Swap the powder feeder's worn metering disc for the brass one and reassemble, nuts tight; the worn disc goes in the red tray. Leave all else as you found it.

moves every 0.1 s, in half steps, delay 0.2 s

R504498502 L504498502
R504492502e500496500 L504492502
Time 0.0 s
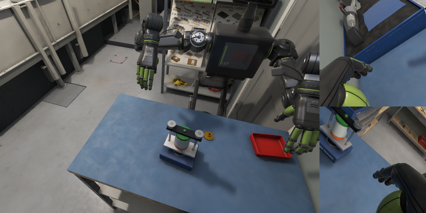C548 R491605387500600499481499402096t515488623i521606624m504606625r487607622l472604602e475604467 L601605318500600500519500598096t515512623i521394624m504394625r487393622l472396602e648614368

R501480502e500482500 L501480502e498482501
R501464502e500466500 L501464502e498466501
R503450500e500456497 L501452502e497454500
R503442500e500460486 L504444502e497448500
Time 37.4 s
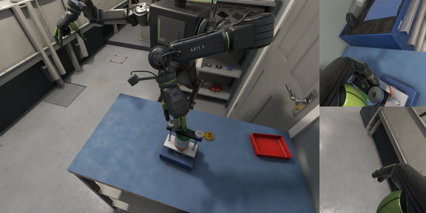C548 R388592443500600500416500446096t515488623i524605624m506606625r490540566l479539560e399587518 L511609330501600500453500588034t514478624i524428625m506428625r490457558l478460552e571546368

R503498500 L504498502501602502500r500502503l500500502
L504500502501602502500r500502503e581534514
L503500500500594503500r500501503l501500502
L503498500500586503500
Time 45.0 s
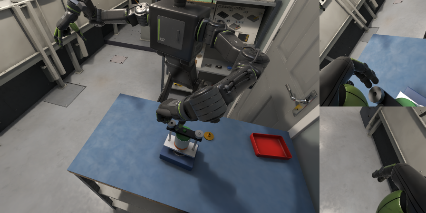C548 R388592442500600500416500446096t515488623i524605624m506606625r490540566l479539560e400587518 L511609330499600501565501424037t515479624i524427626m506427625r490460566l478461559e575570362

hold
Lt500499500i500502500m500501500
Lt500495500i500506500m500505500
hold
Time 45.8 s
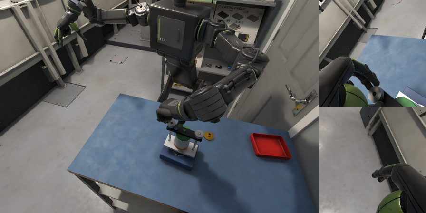C548 R388592442500600500416500446096t515488623i524605624m506606625r490540566l479539560e399587518 L512609330500600500565500424027t515474624i524433626m506432625r490460566l478461559e575570362

L503498500498436501500t504462483i497520493m499518492
L503498500498410501500t504467486i497518494m499516493r500500497
L503498500498400501500t503469487m500517493r500500497l501500498
L503498500500400500500t502473489i498516495m500515494l501499498e573486527
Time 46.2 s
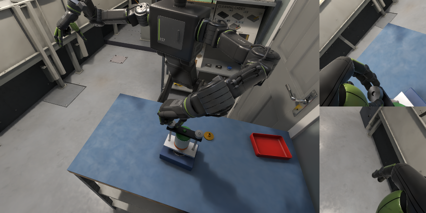C548 R388592443500600500416500446096t515488623i524605624m506606625r490540566l479539560e399587518 L512609330500600500588500452021t516470623i524435625m505433625r490460563l479461557e584569364

L502498499500406500500t501479493i498512497m500511496r500500497l500500498
L502498499498414501500t501486496i499509498m500508498r500500497l500500498
L502498499498418501500t500490497i499506498m500506498l500500498
L504498499500416500500t500493499i499505499m500504499r500499497l500499498
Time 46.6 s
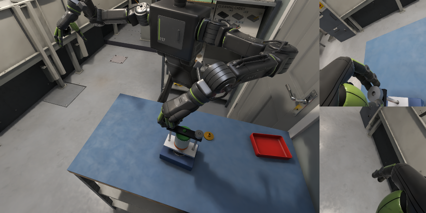C548 R388592443500600500416500446096t515488623i524605624m506606625r490540566l479539560e399587518 L512609330500600500597500522021t515471624i524435625m506433625r490460560l479460554e600567369

L504498499500416500500t500496499i499504499m500503499l500499498e490476500
L503500498499412498500t500497499i499504499l500499499
L504500499499408498500t500497499i499503499m500503499r499498500
L504500499500402500500t499496499i499504499l500500501
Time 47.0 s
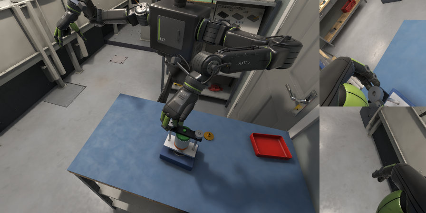C548 R388592442500600500416500446096t515488623i524605624m506606625r490540566l479539560e399587518 L511609330500600500566500575024t515472624i524435626m506433625r490460557l479460552e602563371

L503498500500398500500t500491498i498506498m500505498e422470479
L503498500500396500500t500486496i498509497m500508497
L504498499500396497500i498508498r500499499l500499499e401478484
L504498499500396497500t500484496i499508498
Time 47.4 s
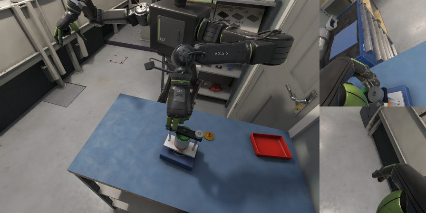C548 R388592442500600500416500446096t515488623i524605624m506606625r490540566l479539560e399587518 L511609330499600500498500600024t516472624i524435625m506433625r490458558l478459553e590558367

L504498502499396498500e402472500
L504498502500398500500t501482495i499509498m500508498r500500499e402460510
L506498501500398500500m500508497e407470514
L504496502499428498500t501483495
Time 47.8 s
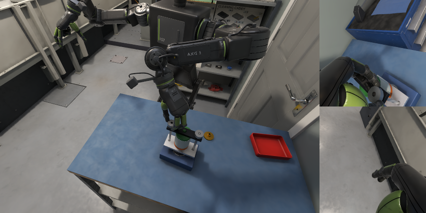C548 R388592442500600500416500446096t515488623i524605624m506606625r490540566l479539560e399587518 L511609330500600500428500569022t515472624i524436625m506434625r490457557l478458552e569553365

L504496502499470498500t501486496i498507498m499506498r500499499
Lt500491497i498505498m500505498l500500499
L505498504t500493499i498503499m500503499
Lt500495499m500502499l501500500
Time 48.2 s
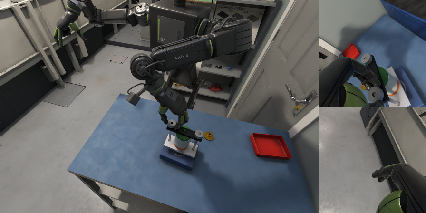C548 R388592442500600500416500446096t515488623i524605624m506606625r490540566l479539560e400587518 L511609329501600500406501533022t515472624i524436626m506434625r490457556l478458551e557550367

L502498503501514502500t500497500i500502500m500501500l500500501
L502498503501530502500t500499500i501500500m499500500
L504498502501558502500t500502500i501498500m500497500e537486501
L504498502500584500500t499504500i500496500m500495500
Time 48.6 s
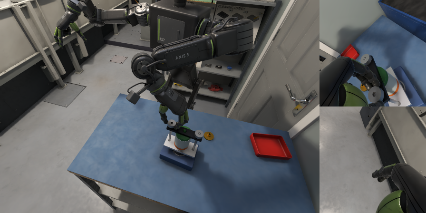C548 R388592442500600500416500446096t515488623i524605624m506606625r490540566l479539560e400587519 L511609330500600500408500539025t516473625i524435626m506433625r490457556l478458551e557549367

L504498502500598500500t499506500i499492500m500493500r500502503l501500501
L503498500501602502500i499494500m500496500r500501503l501502505e587500505
L504498499501600502500r500502506l501501503
L503500500501600502500t500501500r500501504l501503504
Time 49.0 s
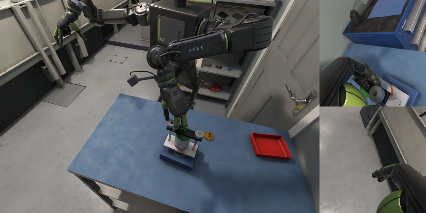C548 R388592443500600500416500446096t515488623i524605624m506606625r490540566l479539560e400587518 L511609330501600500449500586035t515478625i524429626m506428625r490458557l478458552e570547367

L501498502500600503500l501501503e590524513
L504498502500600503500r500500502l501501503
L504498502501596502500r500500502
L504498502501590502500r500500502l500500502
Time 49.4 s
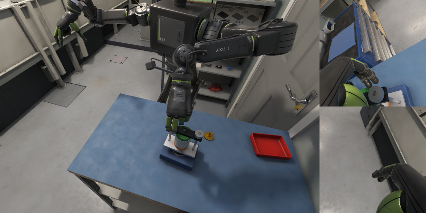C548 R388592442500600500416500446096t515488623i524605624m506606625r490540566l479539560e399587518 L511609330501600500522500598038t515480625i524427626m506427625r490459562l479461557e590550369

L503496500500586503500r500500502
L502498499500582503500r500500502
L502498499501580502500
L502498499501582502500r500501501
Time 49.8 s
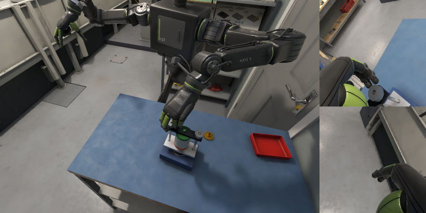C548 R388592442500600500416500446096t515488623i524605624m506606625r490540566l479539560e399587518 L512609330501600500578500562038t515480625i524427626m506427625r490459564l478461559e602558372

L501498502501586502500e472550478
L501498502501592502500
L503500500500596500500
L501496502498600501500
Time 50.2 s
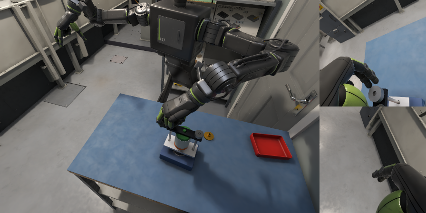C548 R388592442500600500416500446096t515488623i524605624m506606625r490540566l479539560e399587518 L512609330500600500600500504038t515480625i524427626m506427625r490460566l478461559e600565369

L500498503500600500500
L500498503500574500500
L501498502500534500500
L504498502
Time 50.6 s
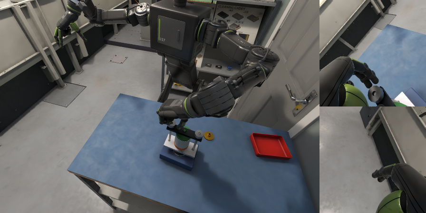C548 R388592442500600500416500446096t515488623i524605624m506606625r490540566l479539560e399587518 L512609330499600500578501437038t515480625i524427626m506427625r490460566l478461559e583570363

hold
hold
hold
Lt500494500i500506500m500505500
